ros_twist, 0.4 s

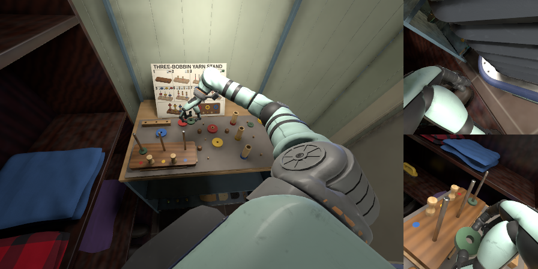R 465 -276 979, -35 15 -93, 40 92 0, 20, tips 14 16 91, 14 61 91, 5 37 53. L 39 246 467, -25 13 -96, -85 44 28, 81, tips 13 10 103, 18 -89 104, 3 -90 105. Base. Head -36 48. Camera 87 -47 1435, 50 -39 -77, -58 -81 4

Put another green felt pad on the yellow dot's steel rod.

right_twist: {linear: {x: 0.078, y: 0.218, z: 0.042}, angular: {x: 0.00, y: 0.00, z: 0.62}}
right_gripper: {position: 0.006}
right_thumb: {thumb_x: 0.000, thumb_y: 0.000, thumb_z: 0.000}
right_index: {index_x: 0.000, index_y: 0.000, index_z: 0.000}
right_middle: {middle_x: 0.000, middle_y: 0.000, middle_z: 0.000}
left_twist: {linear: {x: 0.000, y: 0.000, z: 0.000}, angular: {x: 0.00, y: 0.00, z: 0.00}}
left_gripper: {position: 0.081}
left_thumb: {thumb_x: 0.000, thumb_y: 0.000, thumb_z: 0.000}
left_index: {index_x: 0.000, index_y: 0.000, index_z: 0.000}
left_middle: {middle_x: 0.000, middle_y: 0.000, middle_z: 0.000}
cmd_vel: {linear: {x: 0.000, y: 0.000}, angular: {z: 0.000}}
head: {pan: 0.00, tilt: 0.00}
